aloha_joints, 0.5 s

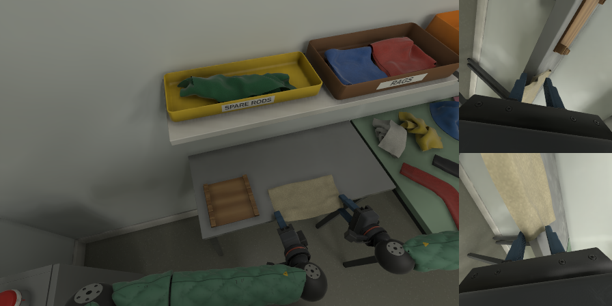R joints 48 58 -101 130 -28 -71 18, 579 -208 2, 90 8 -44, 44 -8 89, 40. L joints 50 35 -102 126 -19 -93 -157, 572 24 10, 88 -2 -47, 46 25 86, 35. Torso joints 705. Base. Camera 417 211 748, 52 -9 -85, -21 -98 -3
[0.880, 0.607, -1.783, 2.200, -0.333, -1.620, -2.732, 0.32, 0.844, 1.011, -1.768, 2.265, -0.480, -1.248, 0.317, 0.36, 0.705, 0.000, 0.000, 0.000]

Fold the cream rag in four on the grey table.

[0.879, 0.604, -1.782, 2.207, -0.330, -1.630, -2.737, 0.20, 0.857, 1.017, -1.781, 2.293, -0.476, -1.269, 0.310, 0.20, 0.705, 0.000, 0.000, 0.000]
